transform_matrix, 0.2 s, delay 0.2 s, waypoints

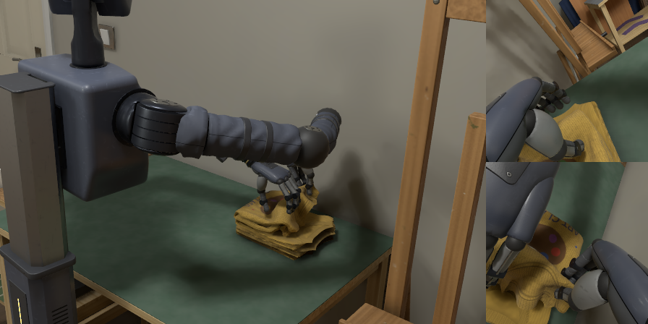R 601 -193 120, 2 -26 -97, -5 96 -26, 7, tips 15 30 125, 21 52 126, 3 51 127, -13 48 122, -27 49 109. L 463 -217 119, 2 -26 -97, -16 95 -26, 60, tips 15 -9 124, 21 -85 125, 4 -84 125, -12 -84 122, -28 -87 109. Base. Camera -672 -1185 858, 66 64 -38, 70 -71 3
right matrix: -0.998 -0.052 0.017 0.601 -0.055 0.965 -0.258 -0.193 -0.003 -0.259 -0.966 0.120; gripper: 0.007; thumb: 0.015 0.030 0.125; index: 0.021 0.052 0.126; middle: 0.003 0.051 0.127; ring: -0.013 0.048 0.122; little: -0.027 0.049 0.109
left matrix: -0.987 -0.158 0.022 0.463 -0.158 0.953 -0.257 -0.217 0.020 -0.257 -0.966 0.119; gripper: 0.060; thumb: 0.015 -0.009 0.124; index: 0.021 -0.085 0.125; middle: 0.004 -0.084 0.125; ring: -0.012 -0.084 0.122; little: -0.028 -0.087 0.109
base: 0.000 0.000 0.000

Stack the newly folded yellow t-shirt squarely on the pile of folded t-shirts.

right matrix: -0.998 -0.051 0.021 0.601 -0.055 0.967 -0.250 -0.192 -0.007 -0.251 -0.968 0.121; gripper: 0.001; thumb: 0.021 0.079 0.099; index: 0.018 0.024 0.111; middle: 0.005 0.035 0.118; ring: -0.012 0.048 0.121; little: -0.027 0.050 0.109
left matrix: -0.987 -0.159 0.024 0.463 -0.160 0.956 -0.245 -0.223 0.016 -0.246 -0.969 0.119; index: 0.021 -0.084 0.125; ring: -0.013 -0.084 0.121
